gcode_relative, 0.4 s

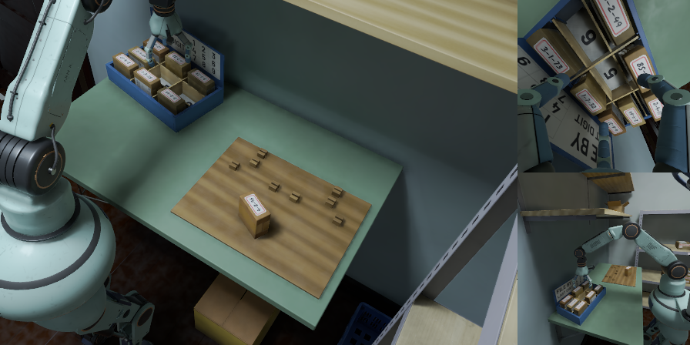R 586 128 155, 1 1 -100, -29 96 1, 108, tips 0 -63 146, 53 31 147, -53 31 146. Base. Camera -302 -671 1047, 57 28 -78, 53 -85 8

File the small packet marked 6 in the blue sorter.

G91 G1 X-72.9 Y-56.5 Z1.9 A-0.3 B0.1 C-2.3 S108.5
